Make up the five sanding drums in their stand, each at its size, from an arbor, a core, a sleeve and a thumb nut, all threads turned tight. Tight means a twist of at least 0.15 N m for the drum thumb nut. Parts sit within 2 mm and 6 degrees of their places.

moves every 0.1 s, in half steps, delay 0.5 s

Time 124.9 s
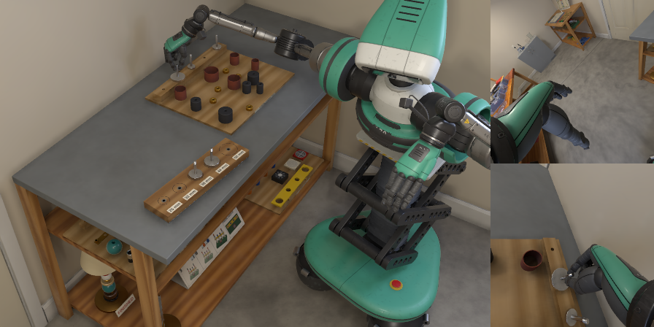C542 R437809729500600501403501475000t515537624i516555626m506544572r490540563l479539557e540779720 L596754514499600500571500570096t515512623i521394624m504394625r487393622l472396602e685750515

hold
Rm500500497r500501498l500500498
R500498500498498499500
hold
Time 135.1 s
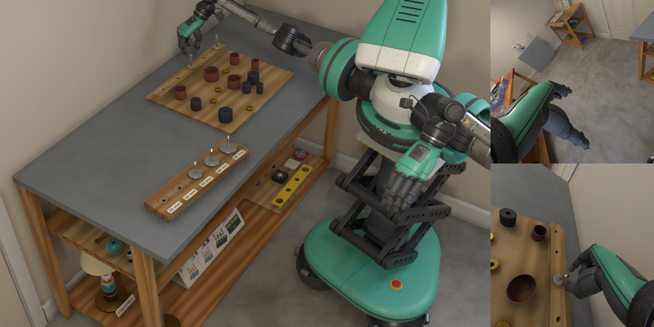C542 R448805747500600502413501450007t515531624i515563625m507544573r490540565l478539559e538774720 L596754514499600500571500570096t515512623i521394624m504394625r487393622l472396602e685750515

Rt500504500i500498500
R501500498t500506500i500497501
Ri500496500
Rt500505500i500495500
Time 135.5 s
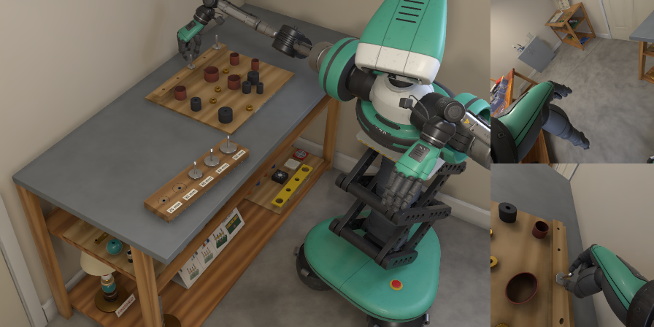C542 R448809747500600501413501450008t515530625i516563625m506543574r490540566l478539560e538776720 L596754514499600500571500570096t515512623i521394624m504394625r487393622l472396602e685750515

Rt500505500i500494500
Rt500505500
Ri501494500
Rt500504498i501495498l501500499
Rt501508496i502491496m500500497r500500498l501500497
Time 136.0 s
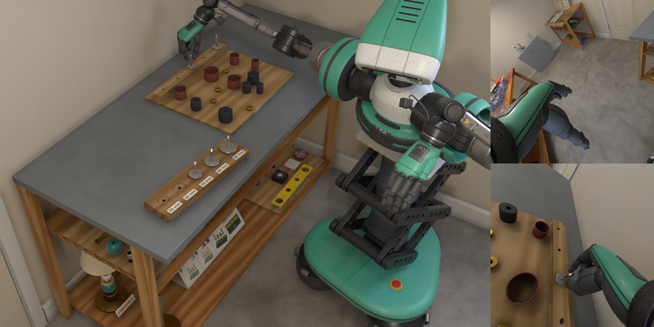C542 R448809747500600501413501450003t515534625i516561626m506543574r490540566l478539560e538776720 L596754514499600500571500570096t515512623i521394624m504394625r487393622l472396602e685750515

Rt501511495i502490495r500500497
Rt501511496m501500497
Rt501511497m501500497r500500497l501500497
R500494500i501490497m500500497r500500497
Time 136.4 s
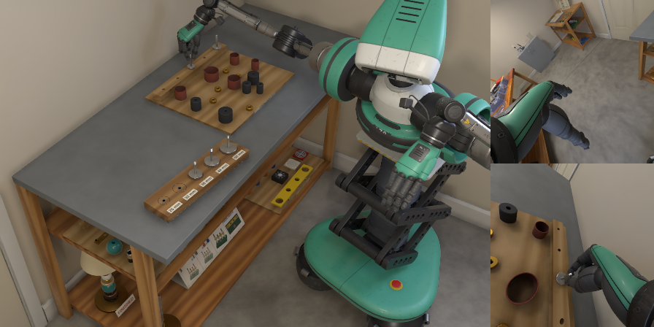C542 R448809746500600501413501450000t515537625i516557627m506543574r490540566l478539560e538776720 L596754514499600500571500570096t515512623i521394624m504394625r487393622l472396602e685750515

R500480500t501510497m500500497
R500462497m500500497r500500497l500500498
R502452481e505488506
R499452464m500500497r500501497l500500498
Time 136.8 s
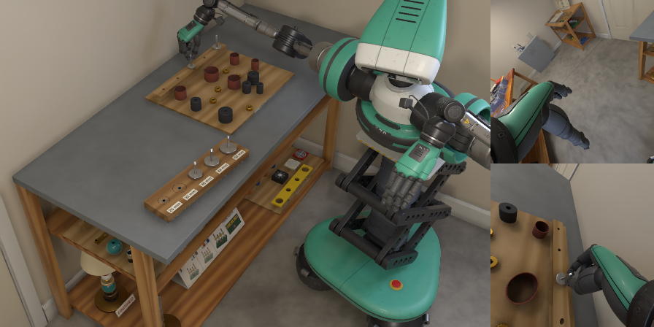C542 R448809747500600501413501450000t515538624i517556625m506544571r490540563l479539557e538776720 L596754514500600500571500570096t515512623i521394624m504394625r487393622l472396602e685750515

R500462460
R499474467m500500497l500501498
R500488480
Rm500501498r499501499
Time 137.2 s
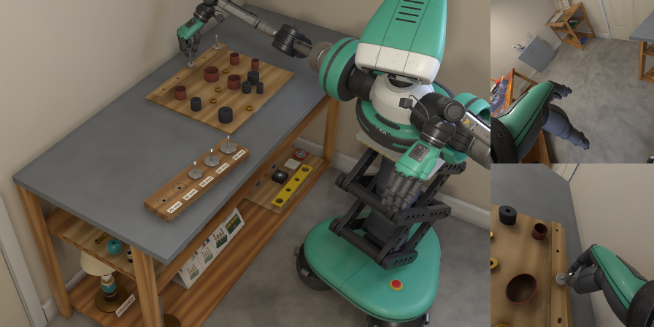C542 R448805746500600501413500450000t515538624i516556626m506544568r490540560l479539555e538775720 L596754514500600500571500570096t515512623i521394624m504394625r487393622l472396602e685750515

hold
hold
R499498472500502500500r500501499l500501499
R497498440
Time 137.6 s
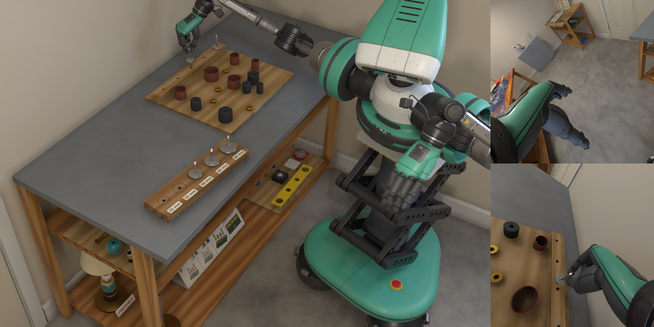C542 R448798739500600502413501450000t515538624i516556626m507544565r491540558l479539552e540775722 L596754514499600500571500570096t515512623i521394624m504394625r487393622l472396602e685750515

R499500412
R498500399499502502500
R497500390
R496500388499502502500e509504504
